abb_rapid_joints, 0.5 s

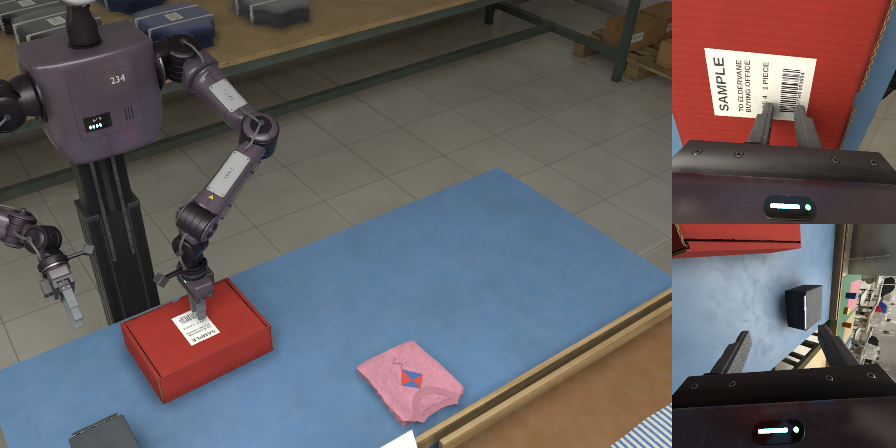R joints -3 71 -64 129 43 -42 -41, 400 -246 176, 79 0 -61, 61 -1 79, 80. L joints 65 16 -93 78 -72 -20 59, 453 24 98, 0 -4 -100, -100 -2 0, 25. Torso joints 880. Base. Camera 1748 -429 1350, -67 45 -60, 56 83 -1
T_ROB_R: MoveAbsJ [-3.2,71.0,-64.1,128.6,43.3,-42.1,-41.1], vmax, fine, tool0;
T_ROB_R: g_MoveTo 80.2;
T_ROB_L: MoveAbsJ [65.1,16.4,-93.0,77.8,-72.4,-20.4,59.4], vmax, fine, tool0;
T_ROB_L: g_MoveTo 25.3;
Set_torso [880.1];
Set_base [0.0,0.0,0.0];

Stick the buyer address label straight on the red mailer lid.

T_ROB_R: MoveAbsJ [-3.1,71.0,-64.1,128.5,43.1,-42.1,-40.9], vmax, fine, tool0;
T_ROB_L: MoveAbsJ [64.6,16.0,-93.3,76.8,-71.6,-20.4,58.7], vmax, fine, tool0;
Set_base [0.0,0.1,0.0];
